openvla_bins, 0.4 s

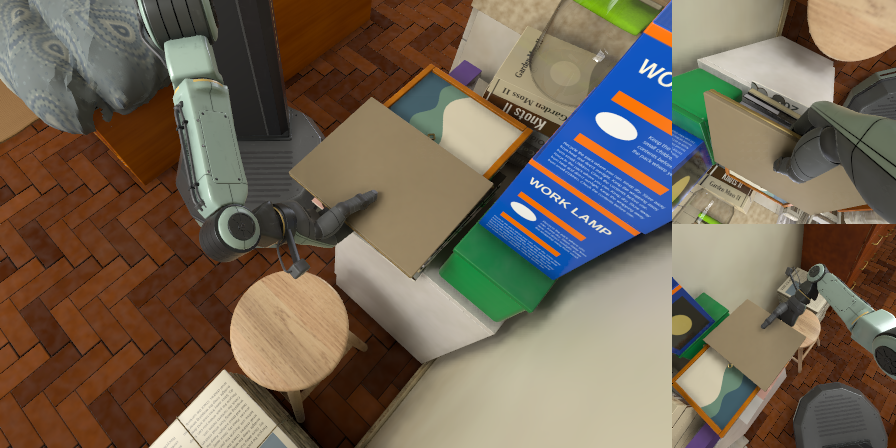R 59 -39 704, 84 -51 17, 6 40 91, 3, tips 18 43 149, 25 65 150, 5 65 150, -17 64 147. Camera 1423, 1 -41 -91

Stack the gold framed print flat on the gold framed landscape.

128 128 128 128 128 128 23 128 118 130 127 136 130 128 133 129 128 133 128
